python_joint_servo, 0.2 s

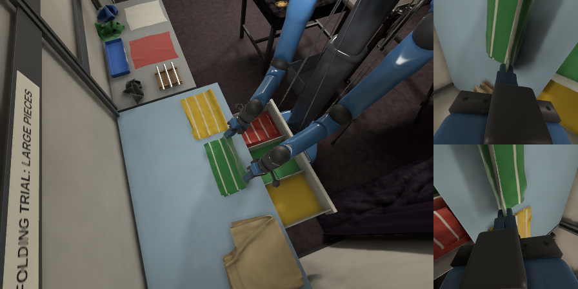R joints -13 4 100 -22 -77 -49, 557 -189 879, 49 -26 -83, 73 -39 55, 6. L joints -16 24 71 7 -62 -103, 671 22 878, 49 -26 -83, -73 39 -55, 4. Torso joints 725. Base. Camera 923 110 1826, -28 -30 -91, -67 74 -4
right.servo_j([-0.225, 0.064, 1.737, -0.381, -1.352, -0.857])
right.gripper.move(0.006)
left.servo_j([-0.277, 0.415, 1.247, 0.127, -1.086, -1.806])
left.gripper.move(0.004)
torso.move(0.725)
base.move(0.000, 0.000, 0.000)

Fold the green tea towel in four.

right.servo_j([-0.236, 0.047, 1.719, -0.369, -1.341, -0.836])
right.gripper.move(0.000)
left.servo_j([-0.275, 0.396, 1.239, 0.121, -1.085, -1.809])
left.gripper.move(0.006)
